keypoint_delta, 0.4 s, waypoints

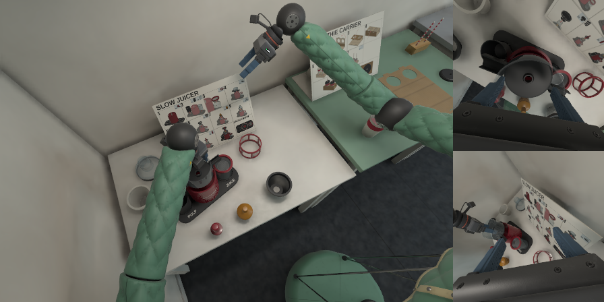R 31 579 640, -71 66 -25, 0 36 93, 91. L -146 734 324, 0 100 1, 64 -1 77, 89. Base. Camera 972, -4 88 47, 100 5 0

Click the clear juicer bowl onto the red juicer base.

R500500500 L500523501506500510490499490 B500500500
